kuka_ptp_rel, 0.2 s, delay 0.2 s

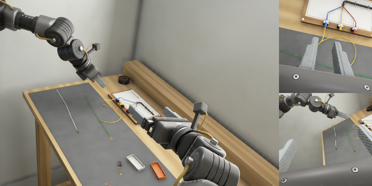R joints 67 47 -30 85 -63 39 -103, 602 -232 295, 17 98 -7, 95 -18 -27, 110. L joints 107 24 -110 80 -54 -13 -41, 748 192 125, 63 -8 -77, -12 -99 0, 26. Torso joints 653. Camera 100 -673 738, 61 60 -51, 75 -65 14

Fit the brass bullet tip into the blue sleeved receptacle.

R: PTP_REL {A1 -0.02, A2 0.00, A3 0.04, A4 0.08, A5 0.01, A6 -0.04, A7 0.06}
L: PTP_REL {A1 0.01, A2 0.04, A3 0.01, A4 0.06, A5 0.00, A6 -0.02, A7 0.01}
